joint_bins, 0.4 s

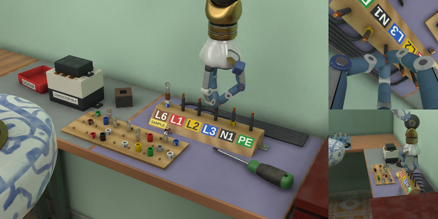R joints 16 53 6 83 -8 44 -120, 590 -114 801, 2 -1 -100, -40 92 -2, 4, tips 0 -5 139, 10 7 145, -9 8 146. Torso joints 521. Base. Camera -151 -544 1243, 69 54 -48, 62 -78 1

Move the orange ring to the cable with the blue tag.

128 113 128 133 127 134 130 0 128 128 128 128 128 128 128 128 128 128 128 128 128
